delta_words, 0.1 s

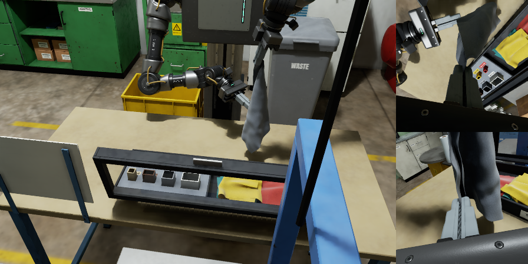R 197 692 1106, 61 26 -75, -77 0 -63, 2. L 198 473 1040, -23 96 13, 17 17 -97, 2. Base. Camera 884, 0 60 80, 100 0 0

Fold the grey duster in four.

R left 7 up 4 away 1 tipaway 1 ccw 1 tipleft 1 close 2 L right 0 ccw 3 close 1 B500500500
